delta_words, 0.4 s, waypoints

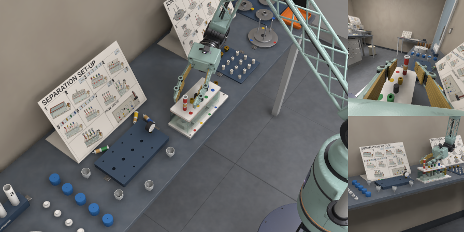R 65 1336 1152, -37 23 -90, -92 0 38, 68. Camera 1492, 1 78 62, 100 -1 0

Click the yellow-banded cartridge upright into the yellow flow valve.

R left 13 up 76 tipaway 11 ccw 11 tipleft 9
